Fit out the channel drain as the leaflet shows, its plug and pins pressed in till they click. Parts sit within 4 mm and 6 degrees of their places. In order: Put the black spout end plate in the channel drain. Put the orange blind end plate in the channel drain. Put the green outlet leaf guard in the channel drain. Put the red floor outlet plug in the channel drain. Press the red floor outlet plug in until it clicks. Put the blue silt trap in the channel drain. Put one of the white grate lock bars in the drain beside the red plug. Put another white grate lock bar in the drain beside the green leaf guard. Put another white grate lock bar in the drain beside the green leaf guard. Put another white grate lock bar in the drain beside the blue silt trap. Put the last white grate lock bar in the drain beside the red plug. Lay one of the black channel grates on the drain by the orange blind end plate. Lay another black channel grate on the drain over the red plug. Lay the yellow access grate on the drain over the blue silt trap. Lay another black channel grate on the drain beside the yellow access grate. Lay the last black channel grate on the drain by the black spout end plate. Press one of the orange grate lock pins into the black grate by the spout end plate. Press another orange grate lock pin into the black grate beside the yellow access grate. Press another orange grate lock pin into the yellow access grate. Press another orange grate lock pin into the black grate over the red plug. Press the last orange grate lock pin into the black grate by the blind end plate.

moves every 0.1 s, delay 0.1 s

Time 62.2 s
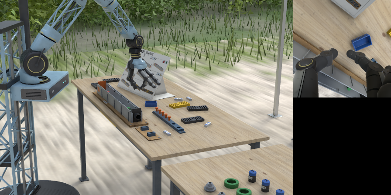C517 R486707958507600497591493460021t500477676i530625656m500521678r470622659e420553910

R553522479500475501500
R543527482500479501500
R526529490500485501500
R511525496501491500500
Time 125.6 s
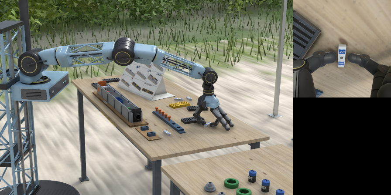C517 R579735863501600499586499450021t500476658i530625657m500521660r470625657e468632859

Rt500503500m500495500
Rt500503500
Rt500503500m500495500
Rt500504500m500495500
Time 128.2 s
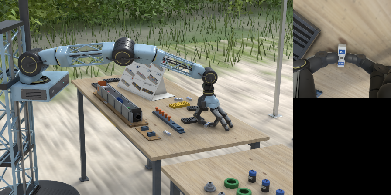C517 R579735863501600499586499450011t500480657i530622659m500515660r470621659e468632859

R498488501499502500500i500504497r500505497
R494475502499503499500e494472492
R484465504499505498500e488451486
R473466505498506499500e482442485
R466468507498507499500r500500499e479437491
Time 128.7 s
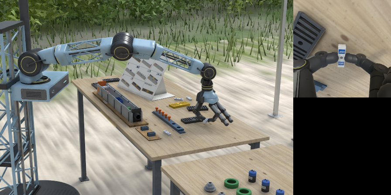C517 R577727864502600498584497446011t500480657i530626656m500515660r470627655e466621856

R460473510498507500500r500501499e476439496
R454478510498508500500e474441499
R449482512497509500500e472443503
R443483513497509500500
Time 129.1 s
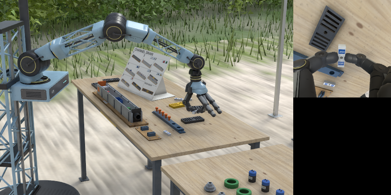C517 R559716868504600494577493437011t500480657i530626655m500514660r470626656e453590854

R438485514497510500500
R435487515497510500500
R434489515497510500500
R433490516497510501500e466458519
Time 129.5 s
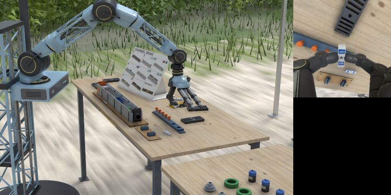C517 R537710872504599489569489428011t500480657i530626655m500514660r470627655e443573859

R433491516497511501500e467463520
R434493515496511501500e468466522
R434495515496511501500
R433497516496510501500
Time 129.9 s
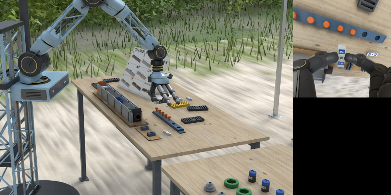C517 R507706878503599483556484419011t500480657i530626655m500514660r470627655e425553870

R435501515497510502500
R438506515497510502500
R451513512497508502500e490492517
R469520508498506501500e503502512
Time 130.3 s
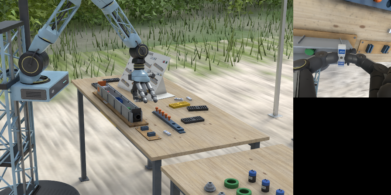C517 R484707883500598479545481413011t500480657i530626655m500514660r470627655e417546877

R487519503
R497512501
hold
hold
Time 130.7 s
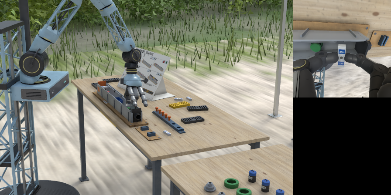C517 R475713885499597477541480411011t500480657i530626656m500514660r470627655e418547881

R500499500
R500500500
R501501500499501500500
R503504500
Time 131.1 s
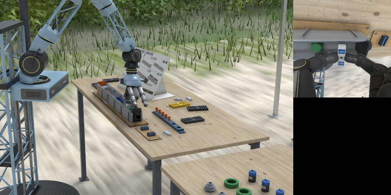C517 R475713885498597477541480411011t500480657i530626656m500514660r470627655e418547881

R503505500
R502505500
R501503500
R501503501501500498500
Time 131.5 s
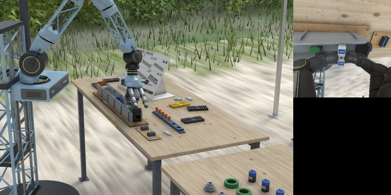C517 R476715885498597476540479411011t500480657i530626656m500514660r470627655e420549882

R500503500502500495500
R498503500503500492500
R498502502503500493500
R498501502
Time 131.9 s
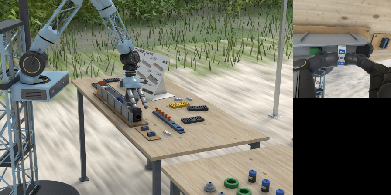C517 R476717885506598480538479410011t500480657i530626656m500514660r470627655e418547884

R499502501503500500500
R500503500505500502500
R501504499506500502500
R500505499506500502500
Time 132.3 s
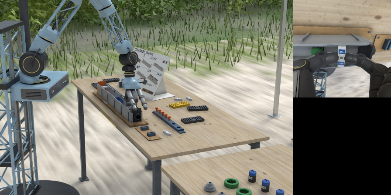C517 R476717886505599484538483409011t500480658i530626656m500514660r470627655e418548881

R500505499
R500504499
hold
R500501500
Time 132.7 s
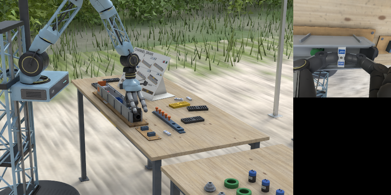C517 R476719885504599488538488409011t500480657i530626656m500514660r470627655e420549876

hold
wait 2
Rt500502499m500496498
R500500500500499500500t500501500m500499500r500501500
Rt500499500m500501500
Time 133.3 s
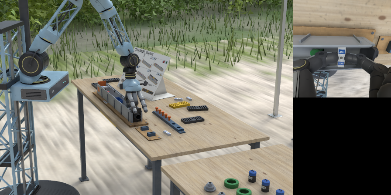C517 R476719885504599488539488409011t500480657i530626656m500515660r470627655e420549876

R499500501500500500500t500499500
R499500502t500498500m500501500
R499498502
R499489501t500495500m500504499
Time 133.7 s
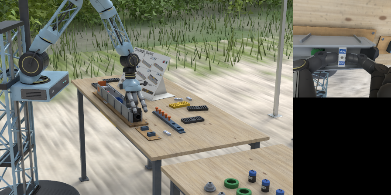C517 R476719886504599488539488409015t500478658i530626656m500517661r470627655e420549876

R502479499500499500500t500492500i500499501m500510499r500499501
R513473492501489500500t500491501m500513499r500498502
R527476484502479501500t500494500m500509500
R538485473502471501500m500503500e503507455
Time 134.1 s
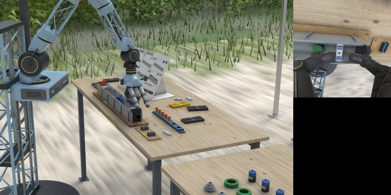C517 R479711884505599489547488413033t500471658i530625656m500527660r470626656e416546873

R543493467502468501500e510516450
R545499462502466502500e514522447
R545503458502465502500e516527446
R544506455501464501500e515531444
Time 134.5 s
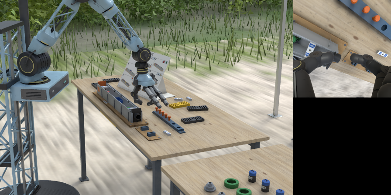C517 R499709869505600495585493447036t500469658i530625656m500529660r470625657e420554849

R540509452501464501500
R537511450501463501500
R534514449501463502500
R530518449500464502500
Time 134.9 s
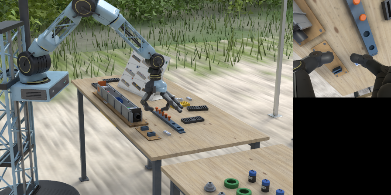C517 R512712852504600499599496489036t500469658i530625656m500528660r470625657e424565832

R525526451499464502500
R520533456499465501500e511547462
R513535470499473501500
R506530486500483500500
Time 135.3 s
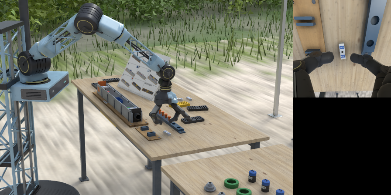C517 R522723834501600501593499538036t500469658i530625656m500528660r470625657e429583814

R501517499499492499500
R500506501499497499500
hold
hold
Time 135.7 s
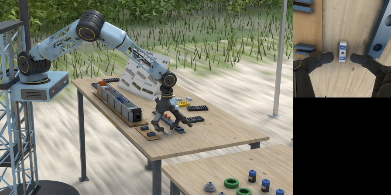C517 R523729832501600500588499548036t500469658i530625656m500528660r470625657e432591811

hold
R500505500t500506500m500497500
R501510500500501500500t500507500m500495500
R501513500
R501511501m500495500
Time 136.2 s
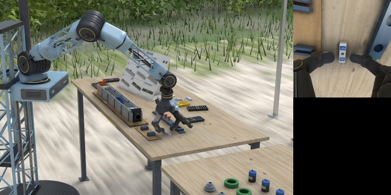C517 R523731832501600500588499547030t500473658i530625656m500526660r470625657e433592811

R501508501m500495500
R501505500t500502500m500495500
Rt500503500m500495500
Rm500495500
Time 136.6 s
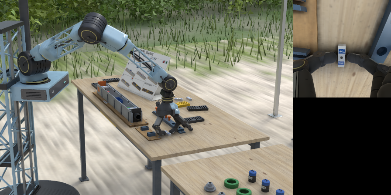C517 R524735832501600500588499547020t500476657i530625656m500520660r470625657e434594811

R500501500t500503500m500495500
Rt500504500m500495500
Rm500495500
Rt500500499i500499501m500498499r500499501
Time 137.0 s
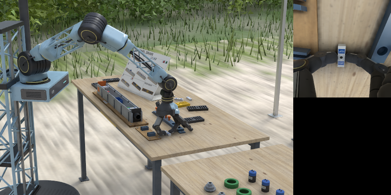C517 R524735832501600500588499547013t500479658i530625656m500515660r470625657e434594811

Rt500501498i500495505m500496497r500496503
Rt500503498i500493506m500493496r500493506
Ri500493506r500493506
Rt500504499i500492506m500493497r500492506
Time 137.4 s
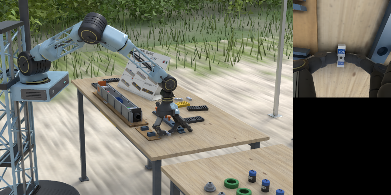C517 R524735832501600500588499547012t500479657i530620661m500514659r470620661e434594811

Rt500505499i500492506r500492506
Ri500505496r500505496
Ri500505496r500505496
Rr500505496
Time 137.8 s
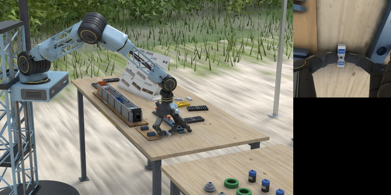C517 R524735832501600501588499547011t500480657i530621661m500514660r470621661e434594811

R500501500t500503499i500504497r500504497
Ri500504496r500504496
Rr500502498
hold
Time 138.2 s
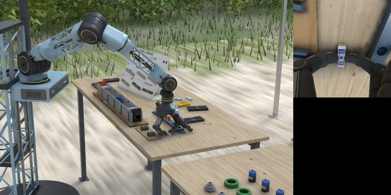C517 R524735832501600500588499547011t500480657i530622659m500514660r470622659e434594811

hold
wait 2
R499488502500497500500
R497475506501492499500e488486496
R492465521502486498500e483480496
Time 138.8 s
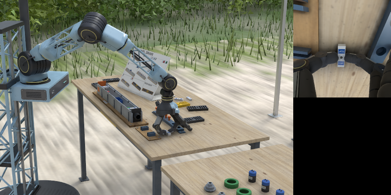C517 R523732832501600500587499549011t500480657i530621660m500514660r470622660e434593811

R485465536503480499500
R480471550503477499500
R477477556504476499500
R473483558504475500500e492487503
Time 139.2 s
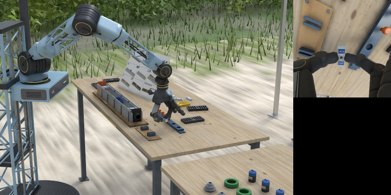C517 R517719848503600504570495571011t500480657i530621660m500514660r470622660e427584811

R472485559504475500500e494491501
R469487558504475500500
R466488556505475501500
R464489554505475501500
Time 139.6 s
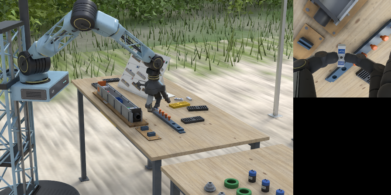C517 R505714871501600510542491590011t500480657i530621660m500514660r470622660e424579813

R462489553504476502500e499498501
R459490552504475502500
R457491550504475502500
R455493548504475502500
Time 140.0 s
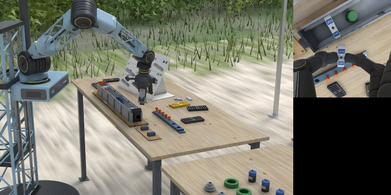C517 R487709894494599515504486599011t500480657i530621660m500514660r470622660e423576815

R453494546504476503500e506504502
R452500542504476504500e510509502
R455505536503478504500e512511503
R467513525502484502500e514513504
